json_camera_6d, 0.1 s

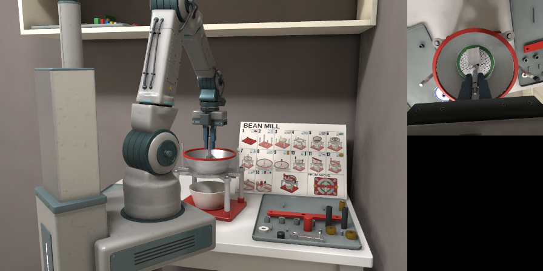R 21 35 1341, 0 98 18, 91 7 -41, 11. Base. Camera 495, 0 -98 -17
{"arm": {"position": [0.021, 0.035, 1.341], "rotation": [0.415, -0.159, 0.896, 0.910, 0.074, -0.409], "gripper": 0.011}, "base": [0.000, 0.000, 0.000]}

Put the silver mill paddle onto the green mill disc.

{"arm": {"position": [0.021, 0.036, 1.342], "rotation": [0.416, -0.159, 0.895, 0.909, 0.074, -0.409], "gripper": 0.000}, "base": [0.000, 0.000, 0.000]}
